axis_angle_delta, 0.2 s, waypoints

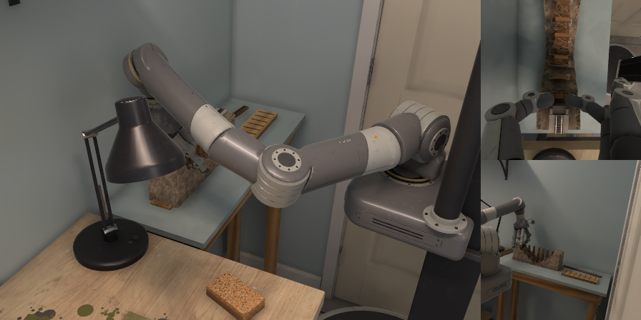R 611 206 989, 0 -32 -95, -99 -10 3, 18, tips 0 -24 158, 30 103 173, 0 18 160, -30 99 175. Base. Camera -121 1131 1686, 43 -74 -52, -86 -51 3

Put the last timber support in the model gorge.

position: 0.0 0.0 -0.4; rotation: 0.71 0.67 -0.19 0.5; gripper: 0.3; thumb: 0.0 0.6 -0.3; index: 0.0 0.5 -0.3; middle: 0.0 -0.9 -0.4; ring: 0.0 0.0 0.0
base: 0.0 0.0 0.0
